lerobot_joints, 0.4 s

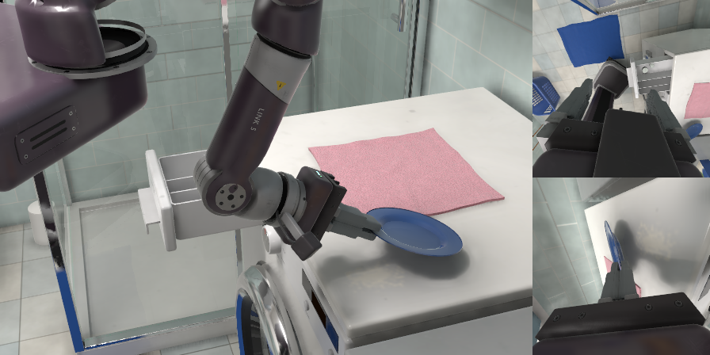R joints 45 49 84 72 -1 -86 -95, 291 -413 913, 62 -60 -50, -41 29 -87, 4. L joints -4 34 2 107 0 36 28, 460 160 1129, 0 0 -100, 41 -91 0, 94. Torso joints 890. Camera -428 -673 1453, 74 43 -52, 49 -87 -3
{"right_j1.pos": 44.6, "right_j2.pos": 49.1, "right_j3.pos": 84.1, "right_j4.pos": 72.4, "right_j5.pos": -0.5, "right_j6.pos": -86.0, "right_j7.pos": -94.9, "right_grip.pos": 4, "left_j1.pos": -4.0, "left_j2.pos": 34.5, "left_j3.pos": 2.1, "left_j4.pos": 107.4, "left_j5.pos": 0.2, "left_j6.pos": 36.2, "left_j7.pos": 27.8, "left_grip.pos": 100, "t1.pos": 890.4}

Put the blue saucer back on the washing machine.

{"right_j1.pos": 49.4, "right_j2.pos": 59.4, "right_j3.pos": 83.6, "right_j4.pos": 63.0, "right_j5.pos": -0.6, "right_j6.pos": -89.6, "right_j7.pos": -91.0, "right_grip.pos": 0, "left_j1.pos": -4.0, "left_j2.pos": 34.5, "left_j3.pos": 2.1, "left_j4.pos": 107.3, "left_j5.pos": 0.1, "left_j6.pos": 36.3, "left_j7.pos": 27.8, "left_grip.pos": 100, "t1.pos": 890.5}
